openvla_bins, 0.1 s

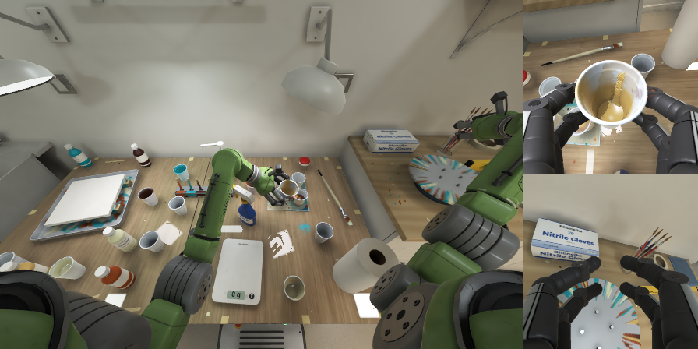R 700 -163 587, 36 -25 90, 88 -24 -42, 22, tips 18 -19 146, 18 19 146, -18 19 146, -18 -19 146. L 89 64 641, 73 39 55, -2 83 -56, 49, tips 18 33 146, 18 -32 147, -18 -30 146, -18 30 146. Base. Head 0 48. Camera 752, 0 -67 -74

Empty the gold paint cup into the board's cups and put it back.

128 128 128 128 128 128 43 128 128 128 128 128 128 128 128 128 128 128 128 129 135 124 124 129 122 70 128 128 128 128 128 128 128 128 128 128 128 128 128 128 128 128 128
